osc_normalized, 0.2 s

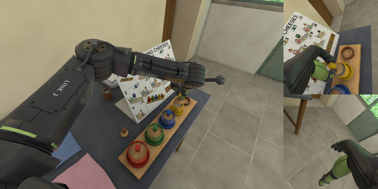R 157 -569 190, 0 0 -100, 100 0 0, 96, tips 15 -12 123, 21 106 124, 4 106 125, -13 107 122, -28 104 102. L 567 -17 133, 0 0 -100, -97 -26 0, 16, tips 15 -31 124, 24 -61 126, 7 -62 125, -10 -42 59, -22 -40 54. Base. Head 18 45. Camera 98 22 575, 67 22 -71, 31 -95 0

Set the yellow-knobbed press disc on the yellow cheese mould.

[0.000, 0.000, 0.000, 0.000, 0.000, 0.000, -1.00, 0.000, 0.000, 0.000, 0.000, 0.000, 0.000, 0.000, 0.000, 0.000, 0.000, 0.000, 0.000, 0.000, 0.000, 0.000, -0.005, 0.005, -0.051, 0.000, 0.000, 0.000, 0.99, 0.000, 0.000, 0.000, 0.000, 0.000, 0.000, 0.000, 0.000, 0.000, 0.000, 0.000, 0.000, 0.000, 0.000, 0.000, 0.000, 0.000, 0.000, 0.000, 0.000]
